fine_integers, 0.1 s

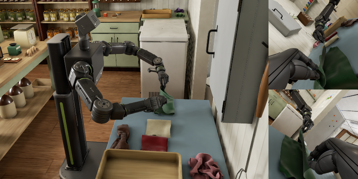R 523 -106 835, 16 44 -88, 30 83 47, 0, tips 14 38 102, 19 47 105, 4 44 104, -8 36 47, -19 35 43. L 529 139 834, 14 -45 -88, -26 84 -48, 0, tips 12 -36 106, 22 -43 106, 2 -39 106, -8 -36 47, -18 -35 43. Base. Camera 561 -1469 1675, -13 87 -47, 99 13 -3
52299,-10565,83458,5155,29214,7350,0,1364,3845,10241,1939,4709,10500,442,4414,10400,-831,3612,4722,-1862,3549,4310,52894,13894,83438,-4452,29413,-7428,0,1209,-3551,10561,2169,-4306,10587,177,-3933,10638,-850,-3571,4663,-1836,-3525,4271,0,0,0

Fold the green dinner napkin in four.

53316,-11270,86716,6374,28726,7369,0,1362,4309,10052,1912,4246,10372,519,4244,10274,-838,3633,4729,-1787,3523,4347,53172,13237,86646,-5102,29190,-7579,15,1344,-5263,10017,1775,-3473,10271,380,-3186,10220,-897,-3519,4714,-1804,-3525,4270,8,0,0
